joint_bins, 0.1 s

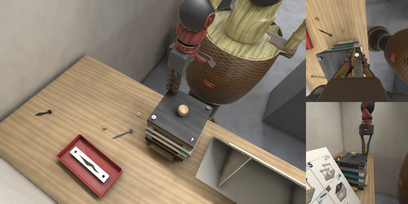R joints 11 -3 40 113 0 30 79, 423 -78 197, -1 0 -100, -100 -1 1, 11. Torso joints 358. Base. Camera 813 65 695, -48 -27 -83, -60 80 8

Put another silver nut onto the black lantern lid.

128 128 128 128 129 128 172 13 128 128 128 128
